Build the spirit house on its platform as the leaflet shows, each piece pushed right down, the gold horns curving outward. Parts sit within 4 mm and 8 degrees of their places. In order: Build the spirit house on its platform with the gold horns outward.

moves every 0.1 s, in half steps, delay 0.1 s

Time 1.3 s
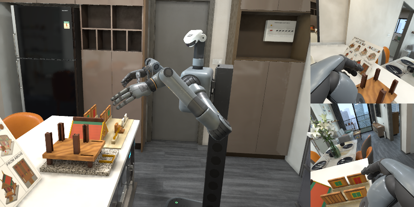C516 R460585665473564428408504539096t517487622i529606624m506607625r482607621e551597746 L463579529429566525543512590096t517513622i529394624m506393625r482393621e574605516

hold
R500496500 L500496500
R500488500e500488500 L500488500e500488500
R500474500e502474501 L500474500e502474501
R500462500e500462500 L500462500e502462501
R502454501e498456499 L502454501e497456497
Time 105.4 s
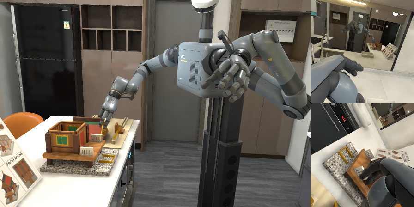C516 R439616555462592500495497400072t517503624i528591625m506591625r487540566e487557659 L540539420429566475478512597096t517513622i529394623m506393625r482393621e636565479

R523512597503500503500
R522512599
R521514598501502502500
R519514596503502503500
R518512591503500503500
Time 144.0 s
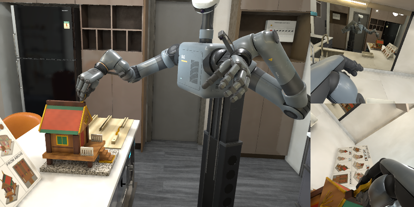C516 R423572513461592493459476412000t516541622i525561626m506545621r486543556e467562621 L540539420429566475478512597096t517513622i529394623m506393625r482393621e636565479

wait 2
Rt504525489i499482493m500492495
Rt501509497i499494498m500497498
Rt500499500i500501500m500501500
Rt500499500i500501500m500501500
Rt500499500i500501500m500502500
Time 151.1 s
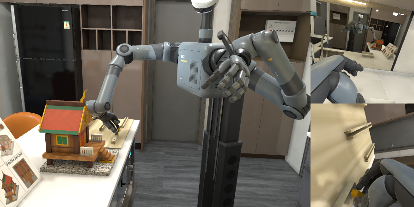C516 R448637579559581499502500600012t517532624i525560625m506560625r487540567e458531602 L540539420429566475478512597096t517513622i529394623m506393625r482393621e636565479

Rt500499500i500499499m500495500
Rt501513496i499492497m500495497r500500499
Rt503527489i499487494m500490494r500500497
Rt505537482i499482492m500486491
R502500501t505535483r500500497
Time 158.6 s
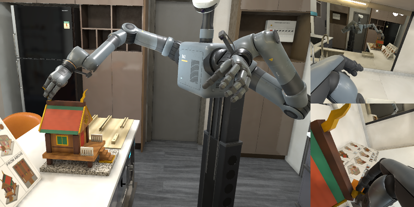C516 R386572514440580499501499400005t516535623i524557625m506556624r486542557e461504607 L541539420429566475478512597096t517513622i529394623m506393625r482393621e636565479

R498506501t508533484
Re502494494
hold
hold
R500504500t505526489i499485494m500488494
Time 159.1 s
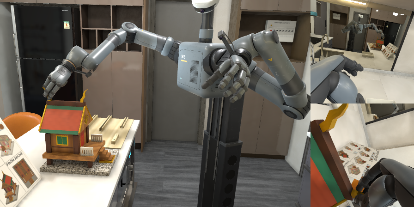C516 R386571514441581499500499400005t517535623i524557625m506556624r486542557e461502607 L540539420429566475478512597096t517513622i529394623m506393625r482393621e636565479

R500502500t502509497i500495498m500496498
Rt500499500i500501500m500501500
Rt500499500i500501500m500501500
Rt500499500i500502500m500502500
R500500500t500498500i500502500m500502500
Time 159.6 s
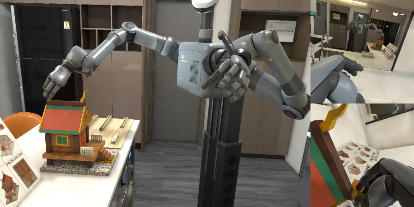C516 R386571514441581499500499400010t517532623i525559625m506558625r486542557e461502607 L540539420429566475478512597096t517513622i529394623m506393625r482393621e636565479

R500492500t500495500i501506500m500506500r500499501
R500480500t500490500i501511500m500511500r500499505
R500464500t500487500i501514500m500514500r500498506
R502448501t500491500m500511500r500499506
R509428505r500499505
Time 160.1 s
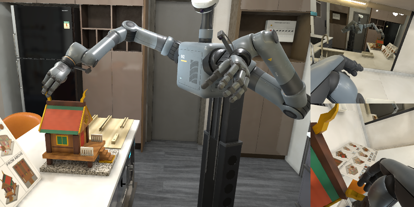C516 R385566514441581499500499400035t517521623i526573625m506571624r487540562e462500607 L540539420429566475478512597096t517513622i529394623m506393625r482393621e636565479

R520416510e518460524
R543422523r500500502e527450542
R564438536e533452558
R577452544e536460569
R582462548e537468572
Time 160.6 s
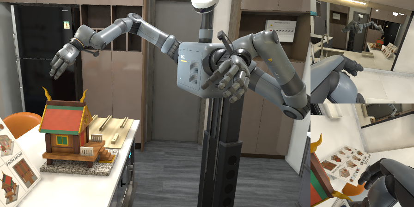C516 R396547520441581499500499400041t517518623i526575625m506575624r487540566e468490617 L540539420429566475478512597096t517513622i529394623m506393625r482393621e636565479

R575468543
R564474536
R545482524
R527490514
R513496506
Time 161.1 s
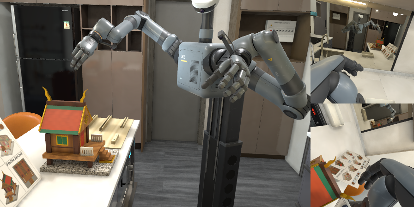C516 R413539529441581499500499400041t517518623i526575625m506575624r487540567e476484633 L540539420429566475478512597096t517513622i529394623m506393625r482393621e636565479

hold
R500502500
hold
hold
hold
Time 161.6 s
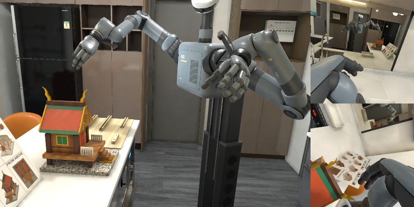C516 R414539530441581499500499400041t517518623i526575625m506575624r487540567e477484634 L540539420429566475478512597096t517513622i529394623m506393625r482393621e636565479

hold
hold
hold
hold
hold
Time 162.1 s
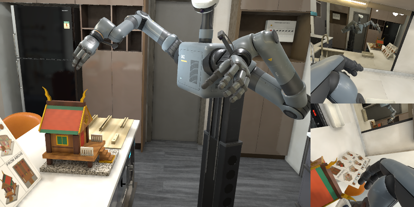C516 R414539530441581499500499400041t517518623i526575625m506575624r487540567e477484634 L540539420429566475478512597096t517513622i529394623m506393625r482393621e636565479

done
